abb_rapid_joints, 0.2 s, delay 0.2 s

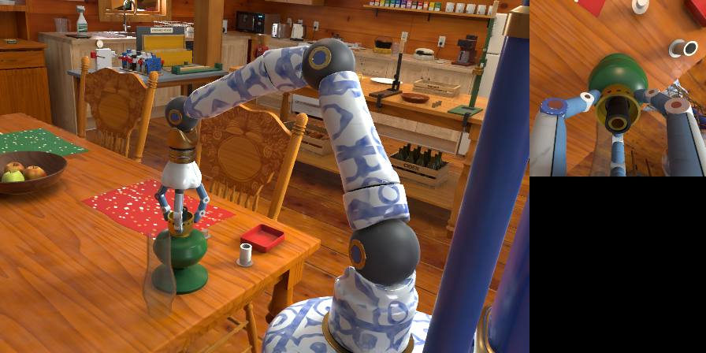R joints 42 35 42 96 -26 59 -170, 531 -92 158, 0 0 -100, -100 1 0, 54, tips 0 -36 146, 31 17 146, -29 17 146. Torso joints 498. Base. Camera -32 684 654, 39 -84 -37, -89 -45 8
MoveAbsJ [41.7,34.7,42.4,96.2,-26.4,59.4,-169.8], vmax, fine, tool0;
g_MoveTo 53.5;
Set_thumb [0.0,-35.6,146.0];
Set_index [30.6,16.7,145.9];
Set_middle [-29.3,17.0,145.9];
Set_torso [498.4];
Set_base [0.0,0.0,0.0];

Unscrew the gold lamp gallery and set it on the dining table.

MoveAbsJ [44.5,34.1,46.7,94.8,-27.2,62.9,-168.9], vmax, fine, tool0;
g_MoveTo 38.6;
Set_thumb [0.0,-19.4,141.0];
Set_index [12.0,4.5,138.9];
Set_middle [-12.8,5.3,139.7];
Set_base [0.2,-0.1,0.0];
